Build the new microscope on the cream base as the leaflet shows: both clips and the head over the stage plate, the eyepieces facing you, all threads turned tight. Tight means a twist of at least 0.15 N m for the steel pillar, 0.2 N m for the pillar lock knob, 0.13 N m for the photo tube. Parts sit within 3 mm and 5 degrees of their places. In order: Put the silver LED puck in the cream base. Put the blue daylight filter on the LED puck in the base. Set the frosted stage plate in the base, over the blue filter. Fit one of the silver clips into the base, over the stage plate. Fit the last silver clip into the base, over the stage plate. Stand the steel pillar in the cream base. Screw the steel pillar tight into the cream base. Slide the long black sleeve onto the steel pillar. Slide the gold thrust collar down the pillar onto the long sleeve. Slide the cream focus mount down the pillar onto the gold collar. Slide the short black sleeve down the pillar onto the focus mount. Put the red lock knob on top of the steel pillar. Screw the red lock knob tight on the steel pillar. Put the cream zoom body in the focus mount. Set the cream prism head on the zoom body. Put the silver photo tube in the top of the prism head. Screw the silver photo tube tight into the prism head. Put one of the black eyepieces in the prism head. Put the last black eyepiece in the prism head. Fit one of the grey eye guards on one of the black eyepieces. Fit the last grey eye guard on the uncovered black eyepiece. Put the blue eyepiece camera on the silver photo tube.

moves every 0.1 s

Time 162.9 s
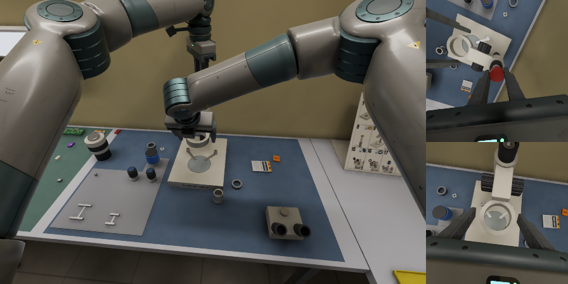C542 R487608373504585553600500491102e562519326 L490581404500600500454500589033e441522334

R501499499
hold
R501499498 L500502497
R501500498 L500505497
L500508497
L500508498
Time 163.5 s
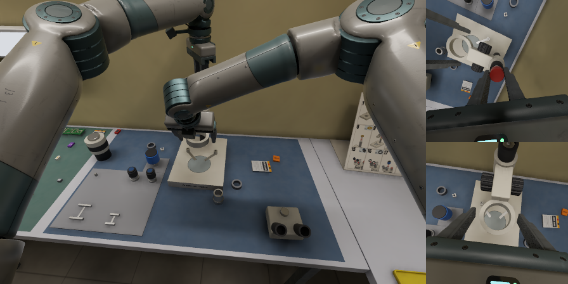C542 R487608373504585553600500491102e562519326 L490582404500600500454500589033e439522335

R501499499 L501509498
L501509498
L501507498
hold
